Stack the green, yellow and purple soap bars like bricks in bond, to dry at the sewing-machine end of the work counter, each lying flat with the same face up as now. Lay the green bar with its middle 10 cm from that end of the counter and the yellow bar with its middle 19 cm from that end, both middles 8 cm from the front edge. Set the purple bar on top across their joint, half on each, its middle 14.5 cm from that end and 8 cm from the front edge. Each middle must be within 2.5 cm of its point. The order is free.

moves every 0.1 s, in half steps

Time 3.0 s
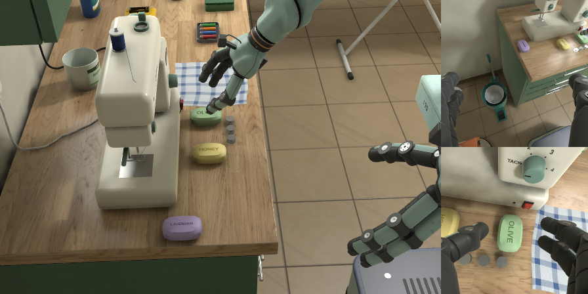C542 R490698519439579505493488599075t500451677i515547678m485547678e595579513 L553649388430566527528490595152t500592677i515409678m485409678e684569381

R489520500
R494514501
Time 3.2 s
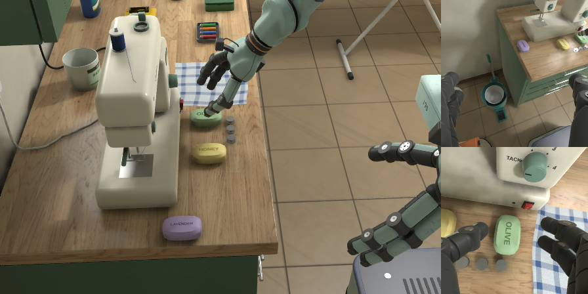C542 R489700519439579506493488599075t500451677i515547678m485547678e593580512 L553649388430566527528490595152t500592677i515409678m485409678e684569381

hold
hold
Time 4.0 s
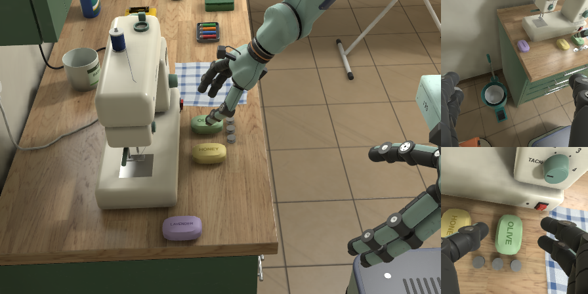C542 R490700512439579505493488599075t500451677i515547678m485547678e594581506 L553649388430566527528490595152t500592677i515409678m485409678e684569381

hold
R500500500
hold
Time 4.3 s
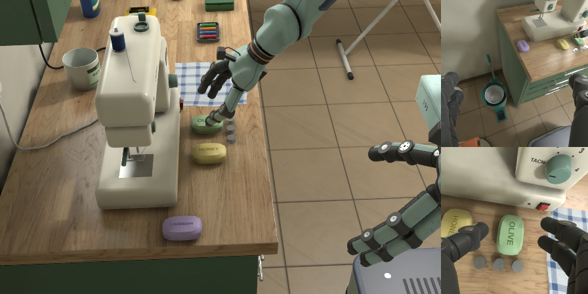C542 R490701511439579505492488599075t500451677i515547678m485547678e594581506 L553649388430566527528490595152t500592677i515409678m485409678e684569381

hold
R496514500t500504500i500497500m500497500
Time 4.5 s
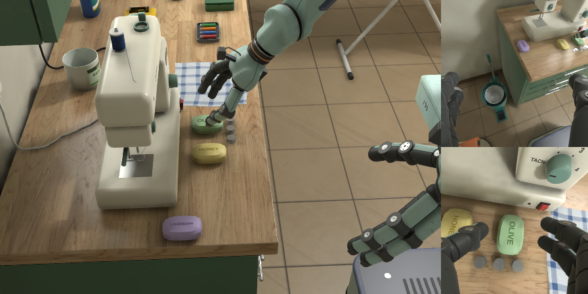C542 R490701511439579505492488599075t500451677i515547678m485547678e594581506 L553649388430566527528490595152t500592677i515409678m485409678e684569381

R491528500t500507500i500493500m500493500
R488542499t500510500i500490500m500490500
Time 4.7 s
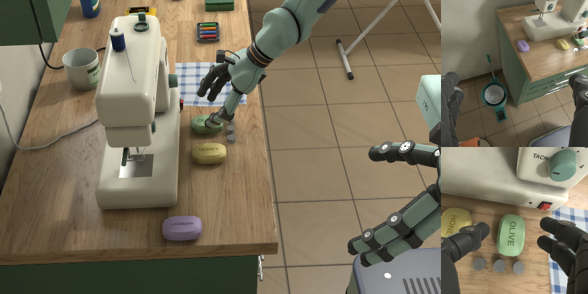C542 R489703511439579505492488599070t500453677i515545678m485545678e592583508 L554649388430566527528490595152t500592677i515409678m485409678e684569381

R490544498t500511500i500488500m500488500
R493540499t500512500i500489500m500489500
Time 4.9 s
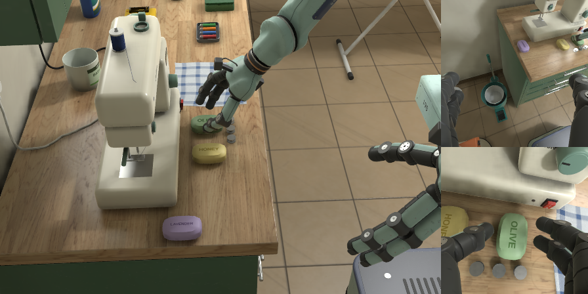C542 R488708511439579505492488599057t500460677i515539678m485539678e588585511 L553649388430566527528490595152t500592677i515409678m485409678e684569381

R496534500t500503500i500498500m500498500
R497524499t500501500i500499500m500499500
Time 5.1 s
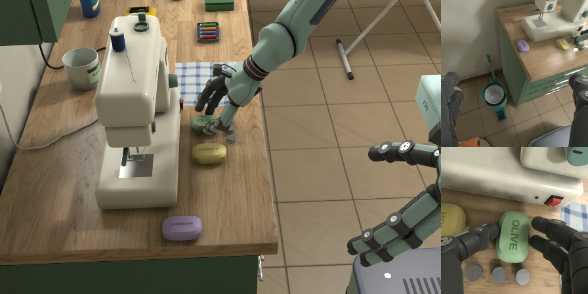C542 R488712511439579505492488599047t500465677i515533678m485535678e585587514 L553649388430566527528490595152t500592677i515409678m485409678e684569381

R498518501i500498500
Rt500504499m500497499
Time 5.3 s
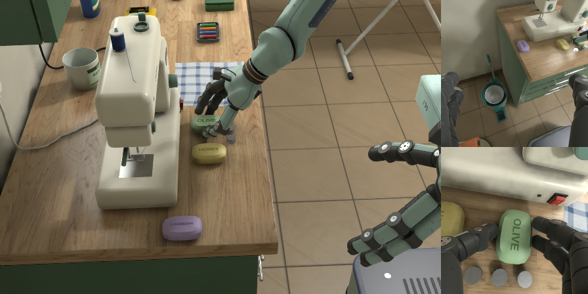C542 R488713511439579505492488599049t500464677i515535678m485536678e584588516 L553649388430566527528490595152t500592677i515409678m485409678e684569381

Rt500507499i500495499m500494499
Rt500511497i500493498m500492498
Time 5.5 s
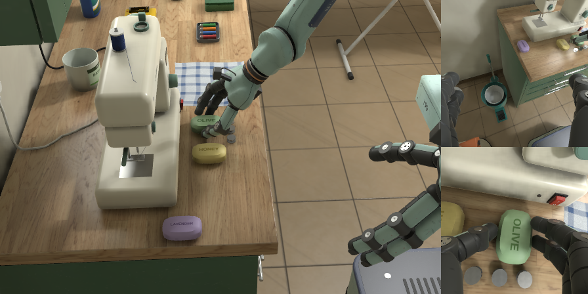C542 R487713511439579505492488599046t500465676i515532678m485535678e583588516 L554649388430566527528490595152t500592677i515409678m485409678e684569381

Rm500491499
Rt500510498
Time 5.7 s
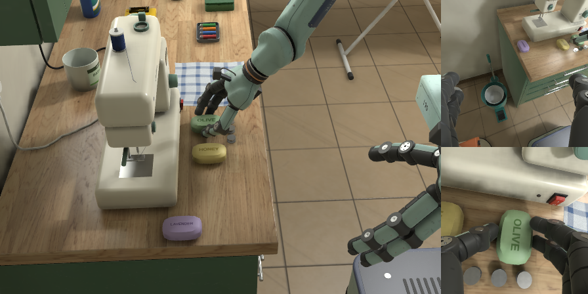C542 R487714511439579505492488599044t500467676i515531677m485535678e583588516 L554649388430566527528490595152t500592677i515409678m485409678e684569381

hold
hold
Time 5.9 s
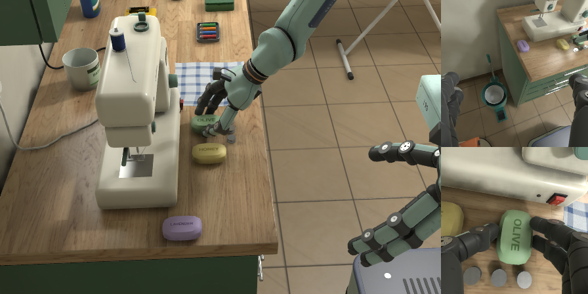C542 R487713511439579505492488599044t500467676i515531677m485535678e583588515 L554649388430566527528490595152t500592677i515409678m485409678e684569381

R500490500
R501472497500498500500
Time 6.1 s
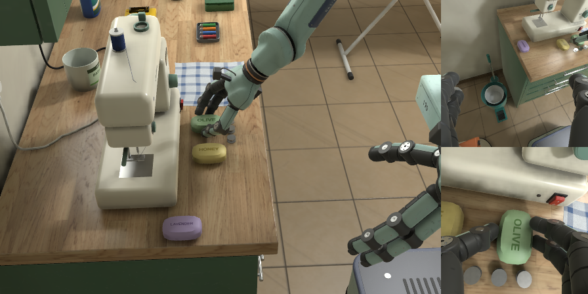C542 R488713511439579505492488599044t500467676i515530677m485535678e584588515 L553649388430566527528490595152t500592677i515409678m485409678e684569381

R503456488500488500500
R508454474498478501500t500508498m500489498
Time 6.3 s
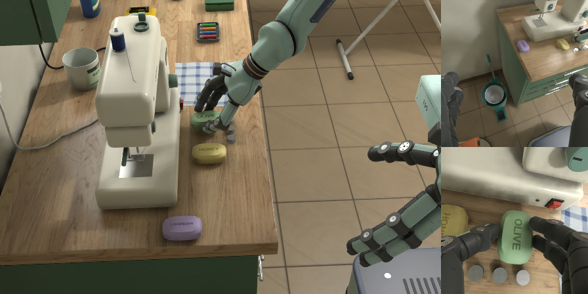C542 R488709510439579503489488599043t500468676i515529677m485536679e587585514 L553649388430566527528490595152t500592677i515409678m485409678e684569381

R511466462498470501500
R514480452500464500500
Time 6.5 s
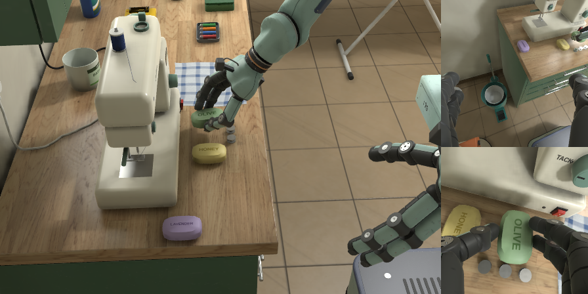C542 R489705506439579496479488597043t500468676i515529677m485535679e588583520 L553649388430566527528490595152t500592677i515409678m485409678e684569381

R517490444500460500500
R518494442498458501500
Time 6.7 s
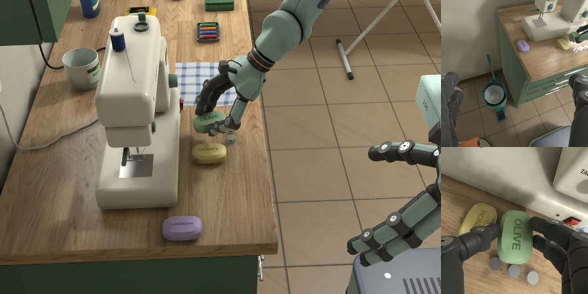C542 R491704500440579488465488593043t500468676i515529677m485535679e588582525 L553649388430566527528490595152t500592677i515409678m485409678e684569381

R515496445497460499500t500507498i500497500m500490497
R514498448497460499500
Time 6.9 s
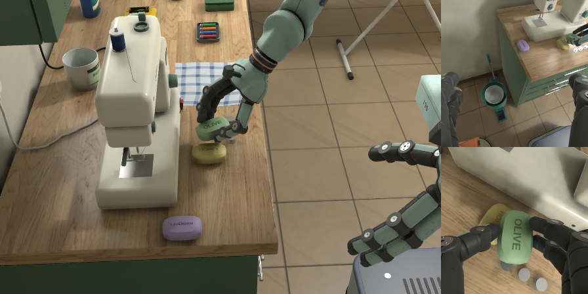C542 R492704495441579481455488588043t500468676i515529677m485535679e587582531 L553649388430566527528490595152t500592677i515409678m485409678e684569381

R515498445498460501500
R515500445498460501500
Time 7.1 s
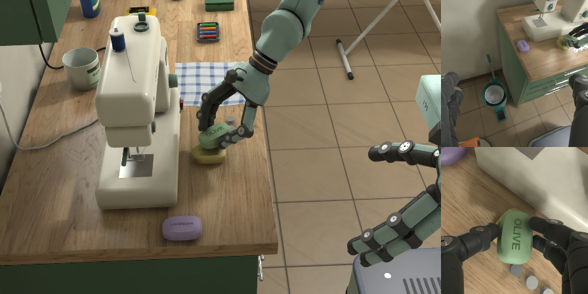C542 R494703489445579472443488581043t500467676i515529677m485535678e586584536 L553649388430566527528490595152t500592677i515409678m485409678e684569381

R513500446498458501500
R512500449500460500500
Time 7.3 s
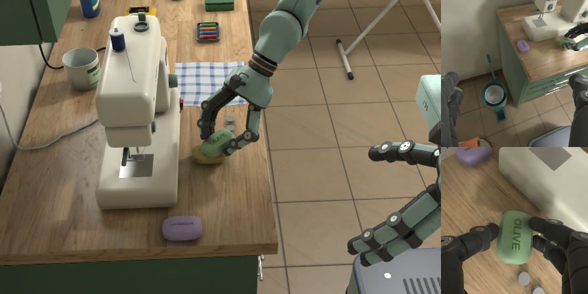C542 R496703482451578462429488569043t500467676i515529677m485535678e584586540 L553649388430566527528490595152t500592677i515409678m485409678e684569381

R514500448500460500500
R513498446500460500500
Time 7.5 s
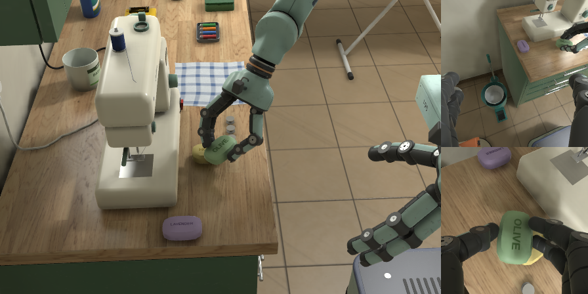C542 R497703476456579456419488558043t500467676i515529677m485535678e582588541 L553649388430566527528490595152t500592677i515409678m485409678e684569381

R512498449499460498500
R511498447497460499500
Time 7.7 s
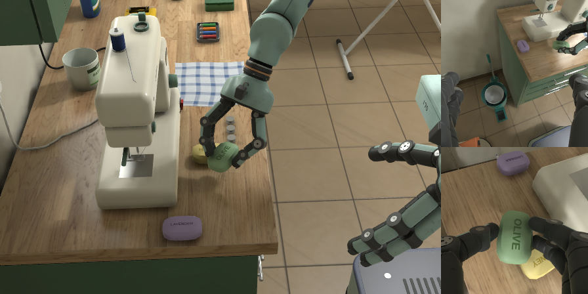C542 R499703470464579450412488545043t500467676i515529677m485535678e580590542 L553649388430566527528490595152t500592677i515409678m485409678e684569381

R511498447498460501500
R512498449500460500500
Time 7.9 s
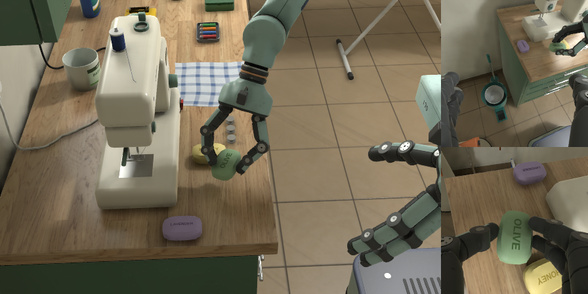C542 R500703464471579445406488532043t500467676i515529677m485535678e577593542 L553649388430566527528490595152t500592677i515409678m485409678e684569381

R512500449500460500500
R511502447500460500500
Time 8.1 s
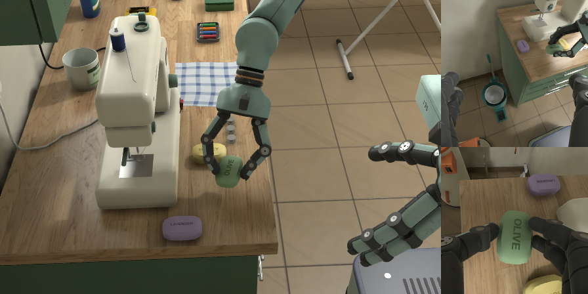C542 R502703459480579442402488518043t500467676i515529677m485535678e575596540 L553649388430566527528490595152t500592677i515409678m485409678e684569381

R511506451500464500500
R510510454500468500500
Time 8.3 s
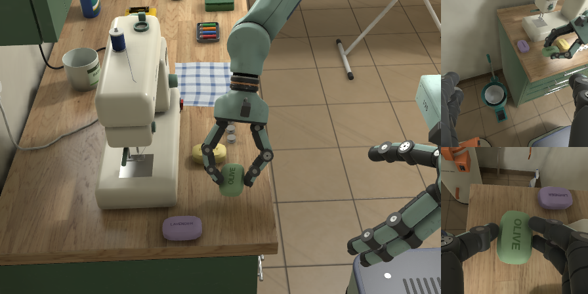C542 R503704453488579440401488504043t500467676i515529677m485535678e572600538 L553649388430566527528490595152t500592677i515409678m485409678e684569381

R509518465500478500500
R505520478500488500500
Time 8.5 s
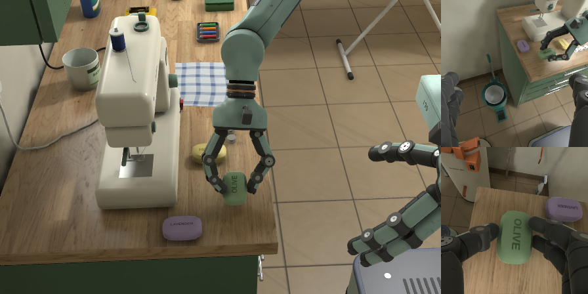C542 R504706449494579439401488495043t500467676i515529677m485535678e569603536 L553649388430566527528490595152t500592677i515409678m485409678e684569381

R502514490
hold
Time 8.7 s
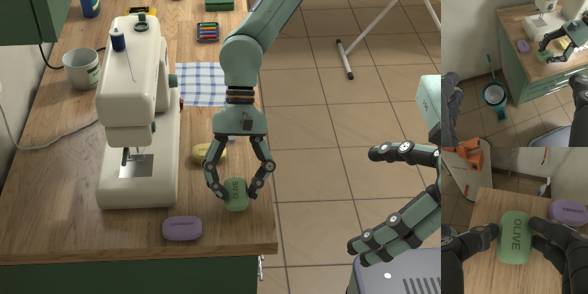C542 R504707448495579439401488493043t500467676i515529677m485535678e568605535 L553649388430566527528490595152t500592677i515409678m485409678e684569381

hold
hold
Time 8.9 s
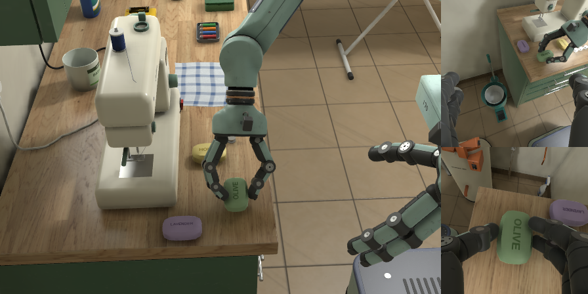C542 R504707448495579439401488493043t500467676i515529677m485535678e568605535 L553649388430566527528490595152t500592677i515409678m485409678e684569381

R500516500500502500500
R500530500
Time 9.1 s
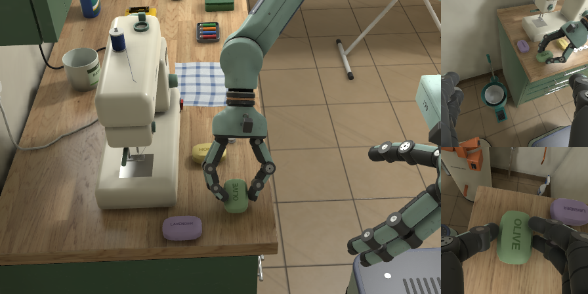C542 R504710448494579439401488494043t500467676i515529677m485535678e568605535 L553649388430566527528490595152t500592677i515409678m485409678e684569381

R500532500500502500500
R500520500
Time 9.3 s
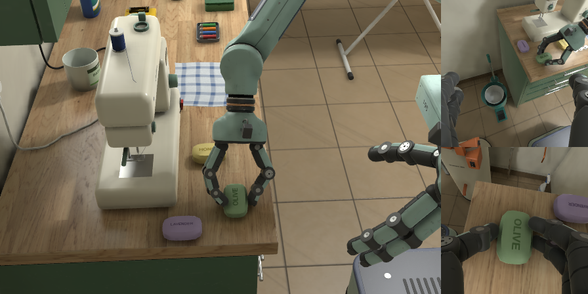C542 R504713448494579439401488494043t500467676i515529677m485535678e567607535 L553649388430566527528490595152t500592677i515409678m485409678e684569381

R502510499
hold
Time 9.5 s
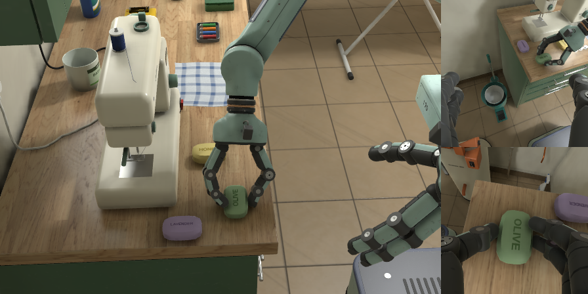C542 R504713448494579439401487494043t500467676i515529677m485535678e566608535 L554649388430566527528490595152t500592677i515409678m485409678e684569381

Rt500509498i500498500m500490498
hold
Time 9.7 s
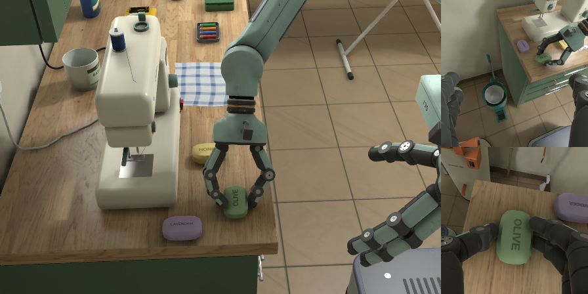C542 R504713448493579439401487494043t500467676i515529677m485535678e566608535 L553649388430566527528490595152t500592677i515409678m485409678e684569381

R503504501
Rt500504499i500499500m500495499
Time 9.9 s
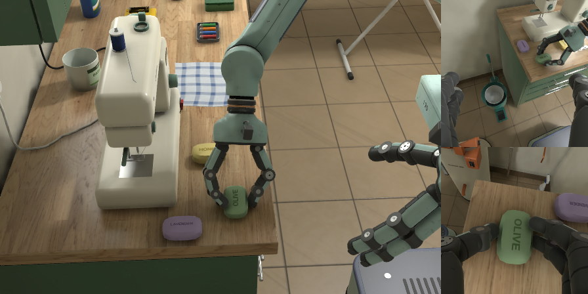C542 R504713448493579439401487494043t500467676i515530677m485535678e566608535 L553649388430566527528490595152t500592677i515409678m485409678e684569381

R500502500t500499500i500499500m500499500
Ri500501500m500501500
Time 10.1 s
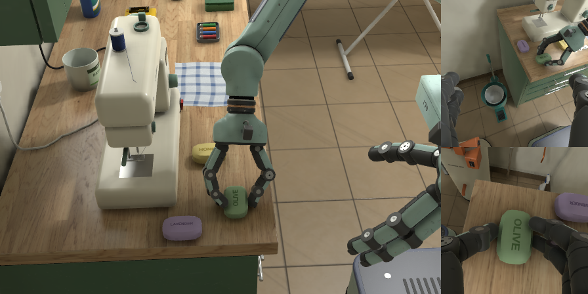C542 R504713448493579439401487494045t500466676i515529677m485536678e566608535 L553649388430566527528490595152t500592677i515409678m485409678e684569381

Rt500499500
R502494499i500502500m500501500
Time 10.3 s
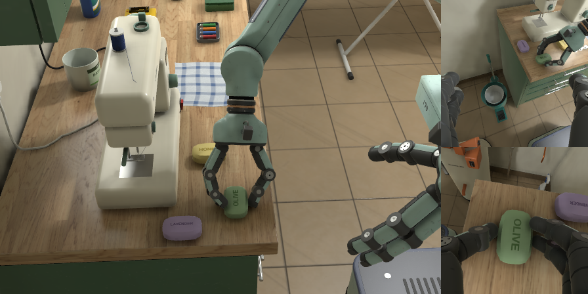C542 R504713448494579439401488494047t500465677i515531677m485536678e566608535 L553649388430566527528490595152t500592677i515409678m485409678e684569381

R502482499t500499500m500501500
R501466502500504500500t500495500i500505500m500505500
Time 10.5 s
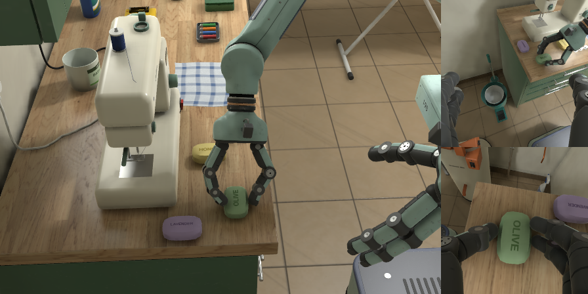C542 R504711448494579439401488495047t500465677i515531677m485537678e567607535 L553649388430566527528490595152t500592677i515409678m485409678e684569381

R498454505502512499500t500491500i500510501m500509500
R494454511501520497500t500489500i500513501m500511500
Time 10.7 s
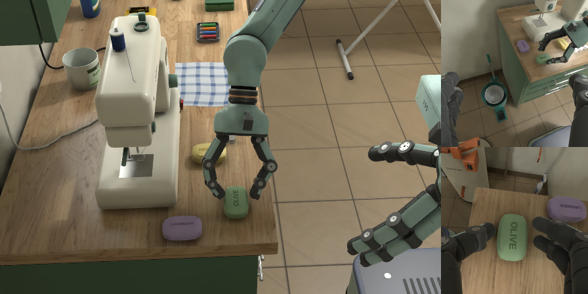C542 R504706448490579440401488500058t500459677i515537678m485542678e569603535 L553649388430566527528490595152t500592677i515409678m485409678e684569381

R493464519501530497500t500490500i500513501m500509500
R490478526501536497500m500505500
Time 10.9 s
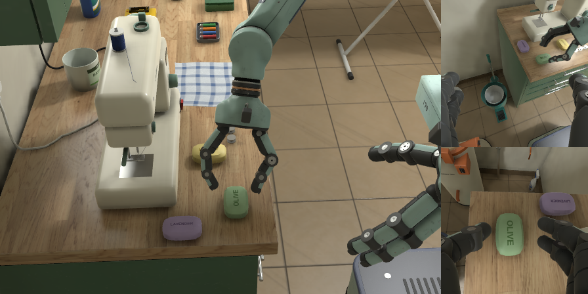C542 R503703451484580441401489512071t500453677i515545678m485548678e573599535 L553649388430566527528490595152t500592677i515409678m485409678e684569381

R488482532501538497500m500501500
R487486534502538499500
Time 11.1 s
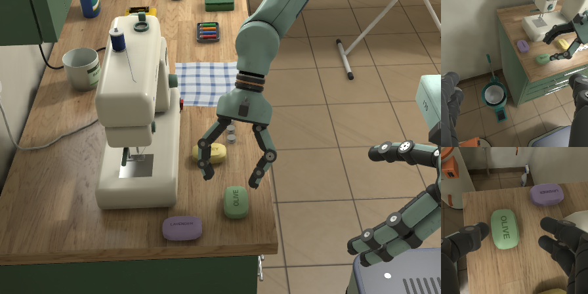C542 R501701455477580444404490526074t500452677i515547678m485548678e576594535 L553649388430566527528490595152t500592677i515409678m485409678e684569381

R490490535504538498500
R490492535504538498500
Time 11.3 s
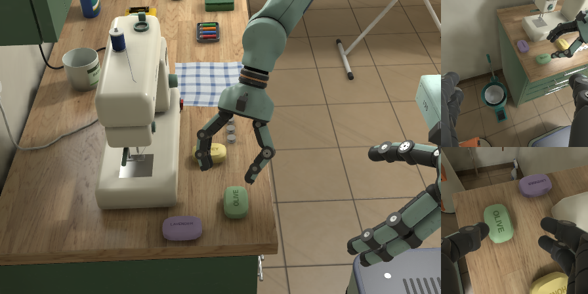C542 R500700458470581449408490539074t500451677i515547678m485548678e579591533 L553649388430566527528490595152t500592677i515409678m485409678e684569381

R490492535502540499500
R490494537503540501500
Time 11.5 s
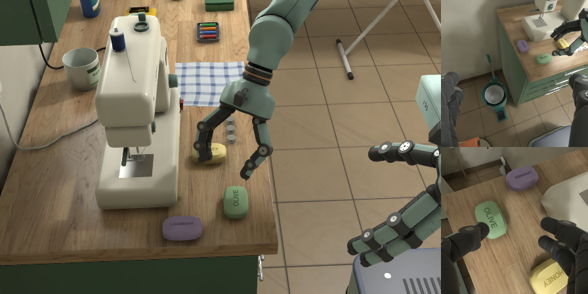C542 R499699462463581454415491552074t500451677i515547678m485548678e582587531 L553649388430566527528490595152t500592677i515409678m485409678e684569381

R492496536503538501500
R492496536503538501500
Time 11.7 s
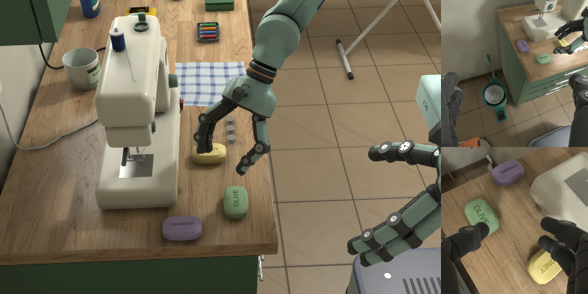C542 R498699466457581460423490563074t500451677i515547678m485548678e585584527 L553649388430566527528490595152t500592677i515409678m485409678e684569381

R491498535503538501500
R492496532503538501500
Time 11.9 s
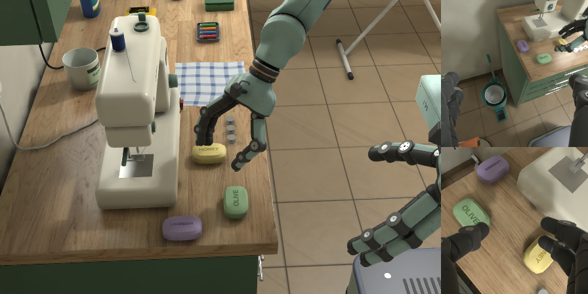C542 R497699470452581467432489573074t500451677i515547678m485548678e588582523 L553649388430566527528490595152t500592677i515409678m485409678e684569381

R492498532503538501500
R492498530501540502500
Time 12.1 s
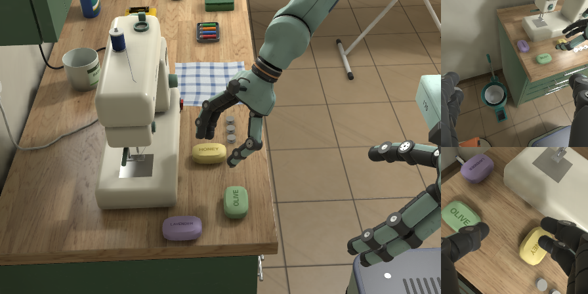C542 R496698474447581474443489582074t500451677i515547678m485548678e592581516 L553649388430566527528490595152t500592677i515409678m485409678e684569381

R492498530501540502500
R493498527503538501500
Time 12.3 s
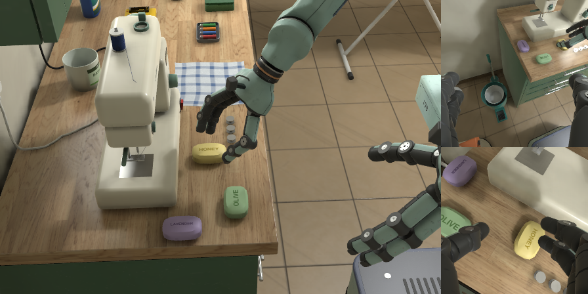C542 R495698477444581482456489589074t500451677i515547678m485548678e595580509 L553649388430566527528490595152t500592677i515409678m485409678e684569381

R492500526503538501500
R490500522502540504500
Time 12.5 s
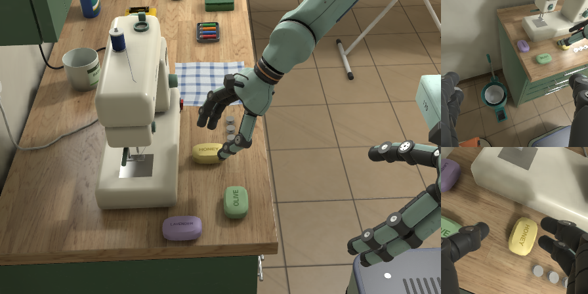C542 R494698480441580490469489594074t500451677i515547678m485548678e598581500 L553649388430566527528490595152t500592677i515409678m485409678e684569381

R490502522502540504500
R492506521501534502500
